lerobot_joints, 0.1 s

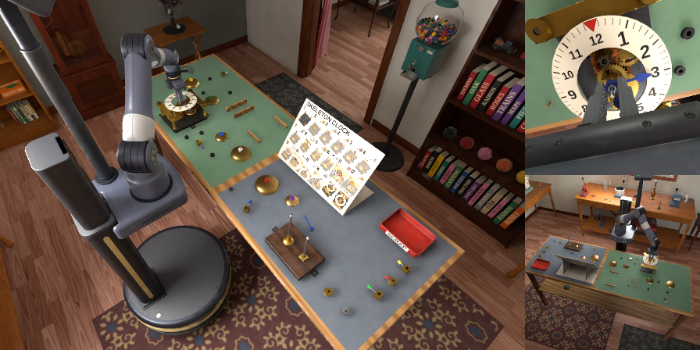R joints -50 52 67 0 61 51, 411 424 130, 1 0 -100, -1 -100 0, 17. Torso joints 577. Base. Camera -59 -873 1099, 39 51 -77, 79 -61 -1
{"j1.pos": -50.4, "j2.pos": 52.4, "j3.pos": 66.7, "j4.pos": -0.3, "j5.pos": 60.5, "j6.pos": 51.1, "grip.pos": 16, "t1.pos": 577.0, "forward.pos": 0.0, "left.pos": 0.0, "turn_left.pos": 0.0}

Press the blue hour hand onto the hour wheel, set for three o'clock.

{"j1.pos": -50.5, "j2.pos": 53.6, "j3.pos": 67.0, "j4.pos": -0.1, "j5.pos": 59.3, "j6.pos": 51.1, "grip.pos": 8, "t1.pos": 575.7, "forward.pos": 0.0, "left.pos": 0.3, "turn_left.pos": 0.0}
